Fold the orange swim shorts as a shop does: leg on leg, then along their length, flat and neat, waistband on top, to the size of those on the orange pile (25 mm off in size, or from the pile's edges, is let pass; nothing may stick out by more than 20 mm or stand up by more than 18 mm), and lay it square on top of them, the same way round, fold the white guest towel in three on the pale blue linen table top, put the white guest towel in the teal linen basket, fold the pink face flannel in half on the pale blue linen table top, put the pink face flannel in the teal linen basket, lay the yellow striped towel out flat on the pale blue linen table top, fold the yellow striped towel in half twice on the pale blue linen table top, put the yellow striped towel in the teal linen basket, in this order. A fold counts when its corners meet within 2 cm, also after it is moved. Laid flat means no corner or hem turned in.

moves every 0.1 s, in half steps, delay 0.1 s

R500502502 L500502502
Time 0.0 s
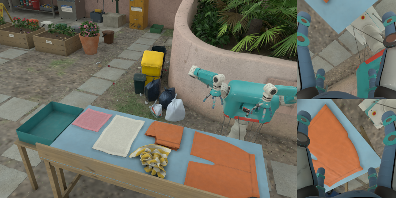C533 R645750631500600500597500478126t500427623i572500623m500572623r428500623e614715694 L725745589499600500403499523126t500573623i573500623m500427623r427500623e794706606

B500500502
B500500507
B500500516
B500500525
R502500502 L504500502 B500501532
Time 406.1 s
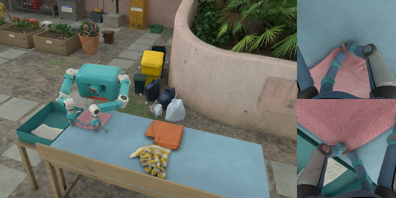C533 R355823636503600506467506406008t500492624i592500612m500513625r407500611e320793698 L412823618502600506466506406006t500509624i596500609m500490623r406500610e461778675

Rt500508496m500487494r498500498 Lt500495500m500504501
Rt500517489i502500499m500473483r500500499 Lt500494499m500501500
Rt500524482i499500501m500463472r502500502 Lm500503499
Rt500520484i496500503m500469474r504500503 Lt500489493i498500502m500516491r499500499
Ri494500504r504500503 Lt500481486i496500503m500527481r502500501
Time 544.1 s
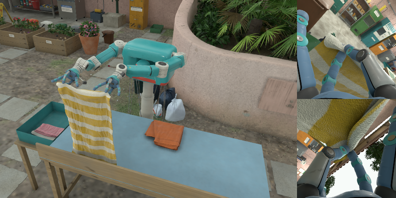C533 R385673546471518406495402483000t500498622i585500618m500511625r417500619e405691670 L453672525472517405495401484001t500504625i575500622m500490625r425500622e534669613

L476498549
hold
hold
hold
hold
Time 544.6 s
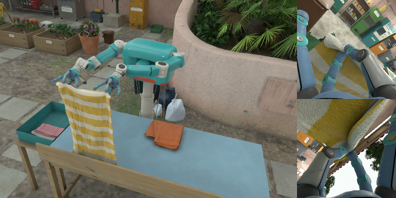C533 R385673546471518406495402483000t500498622i585500618m500511625r417500619e405691670 L453672525472517405495401484001t500504625i575500622m500490625r425500622e534668614

hold
hold
hold
hold
hold
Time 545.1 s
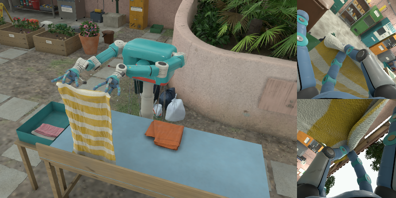C533 R385673546471518406495402483000t500498622i585500618m500511625r417500619e405691670 L453672525472517405495401484001t500504625i575500622m500490625r425500622e534668614

hold
hold
hold
hold
hold
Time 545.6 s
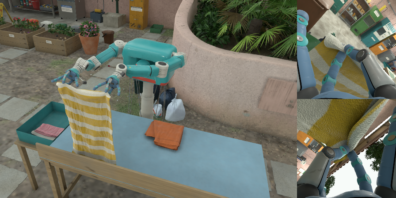C533 R385673546471518406495402483000t500498622i585500618m500511625r417500619e405691670 L453672525472517405495401484001t500504625i575500622m500490625r425500622e534668614

hold
hold
hold
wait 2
R556454514 L476504549
R556458514 L476506549
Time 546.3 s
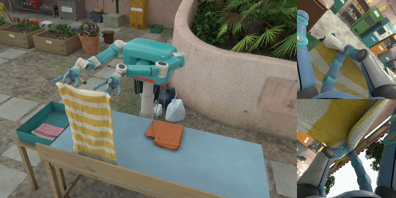C533 R385673546471518406495402483000t500498622i585500618m500511625r417500619e405691670 L453672525472517405495401484001t500504625i575500622m500490625r425500622e534668614

R556462514 L475510547
R556462514 L475510547
R554466514 L478512549
R554468514 L478514549
R554466514 L478514549
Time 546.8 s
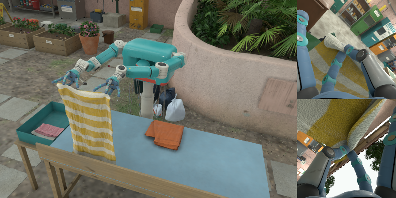C533 R385676546471517406495402483000t500498622i585500618m500511625r417500619e404693671 L453674526472517405495401484001t500504625i575500622m500490625r425500622e534670613

R555464516 L478510549
R553464520490488504500 L482506551502512500500
R549464524492488502500 L484506553504512498500
R547466527494490502500 L486506552502510498500
R545468531494490502500 L488506552502508498500
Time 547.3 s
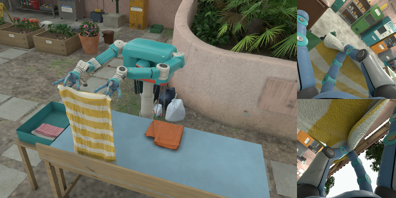C533 R386679548472519406495402482000t500498622i585500618m500511625r417500619e403696672 L454677527472519406495402482001t500504625i575500622m500490625r425500622e536671612

R543470533494490502500 L490506552
R539476533494492502500 L494504550504506498500
R537480533496494500500e517482481 L497504546
R533482533498494500500e517482481 L499506542502504500500
R529484533498494500500 L501508540504504500500
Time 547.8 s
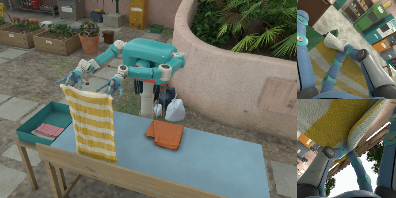C533 R387680553472521407494402479000t500498622i585500618m500511625r417500619e400699676 L455679533472521406494402480001t500504625i575500622m500490625r425500622e540672610

R529492531498494500500 L501508536504502498500
R525494531500496500500 L505508532504500498500
R521496531502496500500 L507510532506500498500
R519498531502496500500 L507510532506500498500
R519502533502498498500 L507512534506500498500
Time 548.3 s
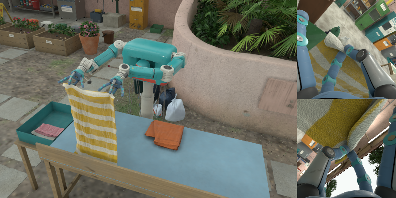C533 R389683560472526408493403475000t500498622i585500618m500511625r417500619e397702680 L457681539472525407493403476001t500504625i575500622m500490625r425500622e543672608

R517502533502498498500 L507512532506500498500
R513506534502498498500 L507514532504500498500
R511510534504498498500 L507514534504500498500
R509514534504498498500 L507516534506500498500
R509516534506500498500 L507518534506500498500
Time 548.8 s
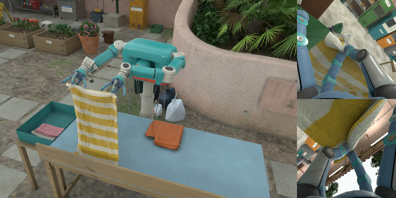C533 R391686567472530409491405471000t500498622i585500618m500511625r417500619e394705684 L459685546472530409492405471001t500504625i575500622m500490625r425500622e546674607

R509518536506500498500 L507520536506500498500
R509522536506500498500 L507522538506500498500
R507524536506500498500 L507524538506500498500
R507524534506500498500 L505524534506500498500
R505520530504500498500 L505520530506500498500
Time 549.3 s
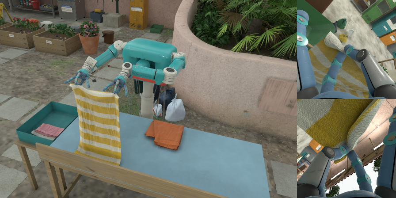C533 R394691575473536411490407466000t500497622i585500618m500511625r417500619e392710689 L462690554473535410490406466000t500504625i575500622m500490625r425500622e548676606

R503516524 L505516526504500498500
R503512520502500498500 L503512520502500498500
L500508514
hold
hold
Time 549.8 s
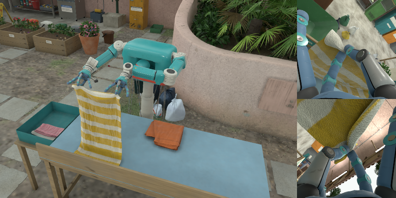C533 R395695580473539412489408463000t500497622i585500618m500510625r417500619e391712692 L463694559473538412489408463000t500504625i575500622m500490625r425500622e549678606

R498500506
hold
L498500508
R498502506
R496504506
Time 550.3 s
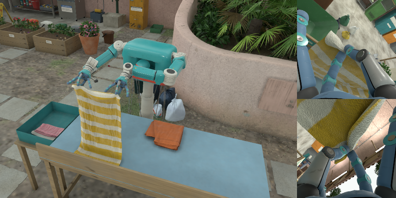C533 R395695580473539412489408463000t500497622i585500618m500510625r417500619e391712692 L463694559473538412489408463000t500504625i575500622m500490625r425500622e549678606

hold
hold
hold
hold
hold
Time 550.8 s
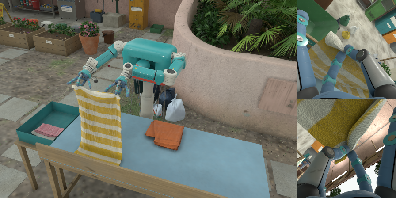C533 R395696580473539412489408463000t500497622i585500618m500510625r417500619e391713692 L463694559473538412489408463000t500504625i575500622m500490625r425500622e549678606

hold
hold
hold
hold
hold
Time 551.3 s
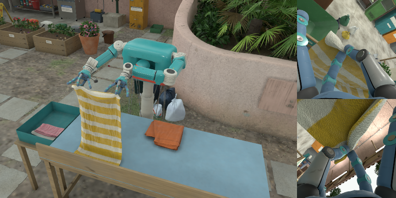C533 R395696580473539412489408463000t500497622i585500618m500510625r417500619e391713692 L463694559473538412489408463000t500504625i575500622m500490625r425500622e549678606

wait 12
R500506510 L500504512
R500510514502500498500 L501510516502500500500
R501514520 L503516520504500498500
R503518522502500498500 L503518524
R505522526504502498500 L505522526504500498500
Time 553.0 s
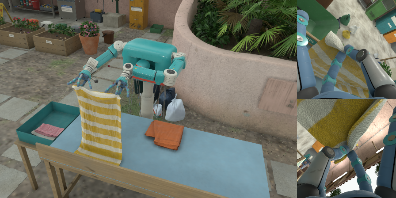C533 R396698581474540412489408462000t500497622i585500618m500510625r417500619e391714693 L463696560473540412489408462000t500504625i575500622m500490625r425500622e549679605

R505524528504500498500e511500484 L505526528504500498500
R505530530504500498500 L505530532506500498500
R507532534506500498500 L505532534506500498500
R507534534506500498500 L507534536506500498500e510518498
R507534534506500498500 L507534536506500498500e510518498
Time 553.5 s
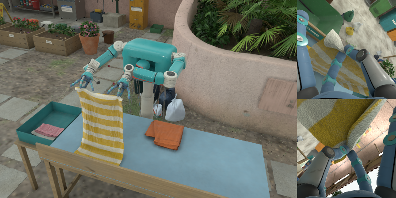C533 R398705588474544414488410458000t500497622i585500618m500510625r417500619e390718699 L465703567474544414487410458000t500504625i575500622m500490625r425500622e550683605

R507536534506500498500 L507534534506500498500e508526500
R507534534506500498500 L505534534506500498500
R505534532506500498500 L507536534506500498500
R505536532506500498500 L507536534506500498500
R505536532506500496500 L507536532506500498500
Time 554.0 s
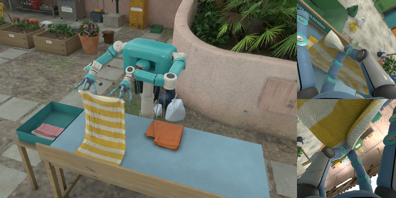C533 R400714596475549417487413453000t500497622i585500618m500510625r417500619e389722705 L468712575474549417486413453000t500504625i575500622m500490625r425500622e550687606

R505536532506502496500 L507536532506500496500
R505536532506502498500 L505538532508500496500
R507536532506500498500 L505536532508500498500
R507536530508500498500 L507536532508500498500
R505538530508500498500 L507538532508500498500
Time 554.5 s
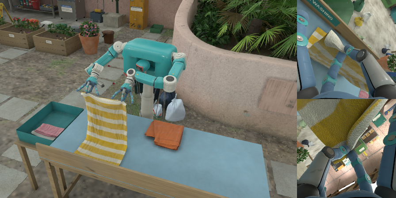C533 R402724603475554420485416448000t500497622i585500618m500510625r417500619e390727711 L470722582475555420484416448000t500504625i575500622m500490625r425500622e550692606

R505536530506500498500 L505538532506500498500
R507538530506500496500 L505538530506500496500
R507538530508500496500 L505538530508500496500
R507538530508500498500 L507538530508500498500
R505538530508500498500 L507538530508500498500
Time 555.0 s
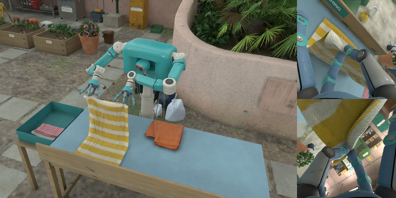C533 R404734610477561424483420442000t500497622i585500618m500510625r417500619e390731717 L472732589477560424483420442000t500504625i575500622m500490625r425500622e550698608

R505538528506500498500 L505536530506500496500
R503536526506500498500 L505536528506500496500
R503532524506500498500e507502476 L503532524506500498500
R503526520504500498500 L503528520506500498500
R503522518504500498500 L503524520
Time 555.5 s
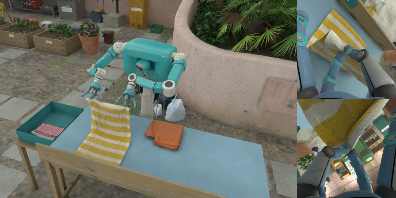C533 R406744616478566428482425437000t500498622i585500618m500510625r417500619e391733723 L474742595478565428481424437000t500504625i575500622m500490625r425500622e551704609

R501520516 L503518518502500500500
R498516514502502498500 L500514514502500500500
R498510510 L500510510502500498500
hold
R498502504500500500500
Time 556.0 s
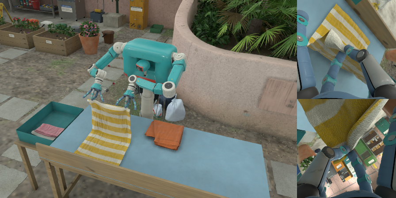C533 R407748619478568430480426435000t500498622i585500618m500510625r417500619e391735726 L474746597478567430481426435000t500503625i575500622m500490625r425500622e551707610

hold
hold
hold
L500500504
hold
